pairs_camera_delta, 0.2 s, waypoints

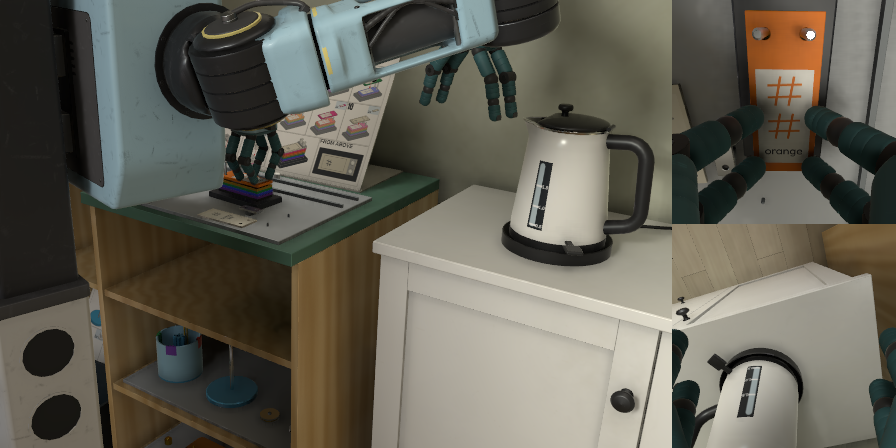R 192 -178 1080, -3 94 34, -65 -28 71, 112, tips 19 -66 131, 19 66 131, -19 66 131, -19 -66 131. L -155 -96 1396, -3 94 35, 61 -26 75, 23, tips 19 20 130, 19 -20 130, -19 -20 130, -19 20 130. Base. Camera 463, 2 -94 -35

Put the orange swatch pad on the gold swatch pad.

R: position x=+0 y=+0 z=-1 rotation rx=+0.1 ry=+0.0 rz=+0.0 | L: position x=+0 y=+2 z=+0 rotation rx=+0.1 ry=+0.0 rz=-0.2 grip=+12 thumb thumb_x=+0 thumb_y=+9 thumb_z=+1 index index_x=+0 index_y=-9 index_z=+1 middle middle_x=+0 middle_y=-9 middle_z=+1 ring ring_x=+0 ring_y=+9 ring_z=+1 | base forward=+0 left=+0 turn_left=+0.0
